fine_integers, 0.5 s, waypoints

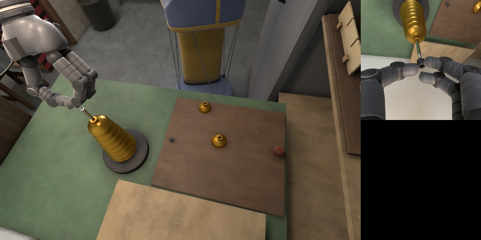R 791 -366 1280, 44 12 -89, 6 98 17, 3, tips 0 -15 159, 15 14 161, -15 7 158. Base. Camera 1039 -103 1624, -47 -7 -88, 5 99 -10
79061,-36581,128043,1307,26774,2056,346,0,-1509,15883,1517,1436,16147,-1517,739,15801,0,0,0

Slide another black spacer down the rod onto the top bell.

79007,-36582,126071,1303,26782,2060,0,0,-1043,15605,1517,536,15647,-1517,715,15784,-2,-1,4
